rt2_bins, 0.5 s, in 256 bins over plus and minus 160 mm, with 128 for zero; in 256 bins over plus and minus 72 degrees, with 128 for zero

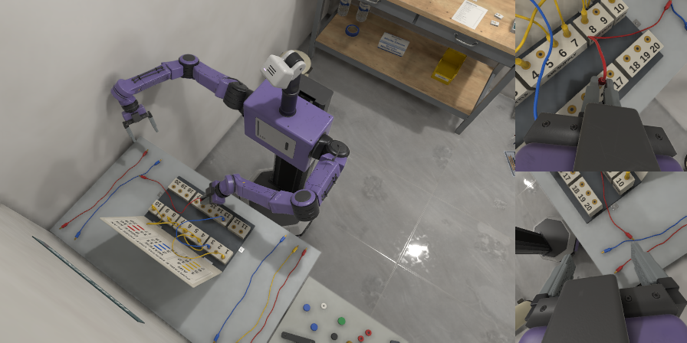R 417 -495 1084, 22 49 -84, 91 -41 0, 94. L 473 -126 959, 42 -50 -76, -76 -65 0, 11. Base. Camera 829 405 2477, -36 -25 -90, -59 81 1

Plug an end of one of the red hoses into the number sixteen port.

0 128 128 128 128 128 128 0 128 128 127 128 128 128 255 128 128 128
